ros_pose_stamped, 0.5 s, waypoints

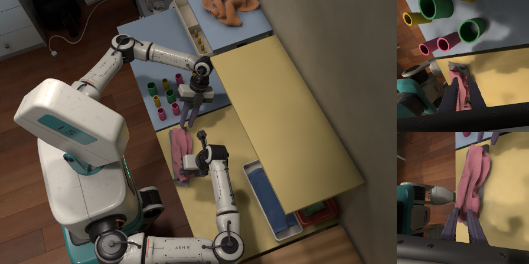R 321 28 65, -37 31 -87, 89 -15 -43, 23. L 389 219 61, -46 -27 -85, 89 -16 -44, 23. Base. Camera 267 -600 1515, 9 46 -88, 93 -35 -9
right_pose: {position: {x: 0.3210, y: 0.0284, z: 0.0647}, orientation: {x: -0.758, y: -0.603, z: 0.052, w: 0.245}}
right_gripper: {position: 0.0226}
left_pose: {position: {x: 0.3886, y: 0.2187, z: 0.0612}, orientation: {x: -0.710, y: -0.647, z: 0.272, w: 0.059}}
left_gripper: {position: 0.0231}
base: {forward: 0.0000, left: 0.0000, turn_left: 0.000}

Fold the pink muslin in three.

right_pose: {position: {x: 0.3395, y: 0.0279, z: 0.0732}, orientation: {x: -0.763, y: -0.619, z: 0.004, w: 0.188}}
right_gripper: {position: 0.0266}
left_pose: {position: {x: 0.4028, y: 0.2181, z: 0.0695}, orientation: {x: -0.729, y: -0.646, z: 0.226, w: 0.003}}
left_gripper: {position: 0.0271}
base: {forward: 0.0002, left: 0.0000, turn_left: 0.000}
